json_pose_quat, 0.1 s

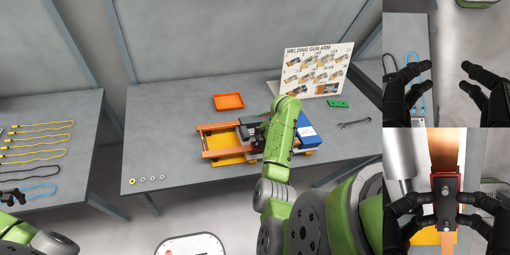R 469 -394 90, 0 0 -100, -100 -1 0, 27, tips 19 -21 129, 18 21 129, -18 21 129, -18 -21 129. L 303 534 183, 0 0 -100, -100 0 0, 45, tips 18 31 147, 18 -30 147, -18 -30 147, -18 30 147. Base. Head -9 54. Camera 105 -11 807, 57 -9 -81, -15 -99 0
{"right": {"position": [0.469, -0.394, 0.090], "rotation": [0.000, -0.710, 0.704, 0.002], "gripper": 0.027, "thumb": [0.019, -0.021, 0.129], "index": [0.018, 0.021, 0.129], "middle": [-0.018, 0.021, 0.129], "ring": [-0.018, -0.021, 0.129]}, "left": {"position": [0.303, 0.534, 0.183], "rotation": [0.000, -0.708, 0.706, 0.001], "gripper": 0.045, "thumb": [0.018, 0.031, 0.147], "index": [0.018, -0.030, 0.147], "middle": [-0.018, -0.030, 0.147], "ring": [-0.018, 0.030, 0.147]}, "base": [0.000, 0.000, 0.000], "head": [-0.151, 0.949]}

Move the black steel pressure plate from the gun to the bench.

{"right": {"position": [0.469, -0.394, 0.105], "gripper": 0.012, "thumb": [0.019, -0.012, 0.124], "index": [0.018, 0.006, 0.120], "middle": [-0.018, 0.005, 0.120], "ring": [-0.018, -0.005, 0.121]}, "left": {"index": [0.018, -0.031, 0.147], "middle": [-0.018, -0.031, 0.147], "ring": [-0.018, 0.031, 0.147]}}
